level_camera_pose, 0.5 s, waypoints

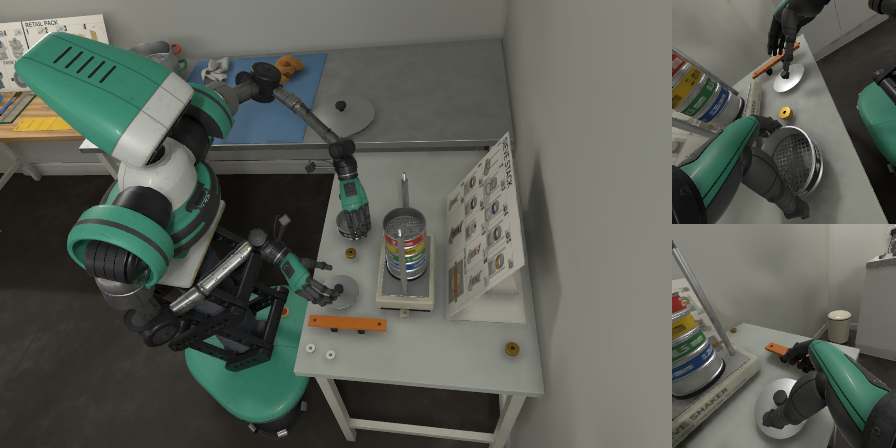R -178 1039 672, 77 64 7, 19 -13 -97, 84, tips 15 -3 124, 21 96 125, 4 96 125, -12 97 121, -27 96 106. L -121 1077 906, 1 100 0, -14 0 99, 96, tips 15 18 120, 21 -112 121, 4 -112 122, -13 -113 118, -28 -107 101. Base. Camera 1113, -12 76 64, 99 16 0
R455760418577564507519487403084t500500500i500500500m500500500r500500500l500500500 L470769477501600500486500599096t500500500i500500500m500500500r500500500l500500500 B500500500

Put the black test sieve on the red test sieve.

R455761420577563504516487402084l500501500 L470769477501600499486501599096l499497498
